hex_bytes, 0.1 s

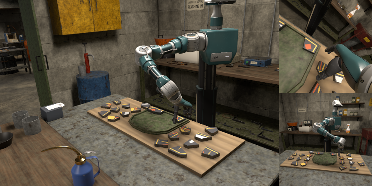R 201 549 1147, 0 100 0, 79 0 61, 95, tips 15 -8 124, 24 102 126, 7 102 126, -10 40 66, -21 39 60. Base. Camera 636, -2 32 95, 100 6 0

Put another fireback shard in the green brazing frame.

71D7697FF80280383E045800800800800800800800800800800800800800800800800800800
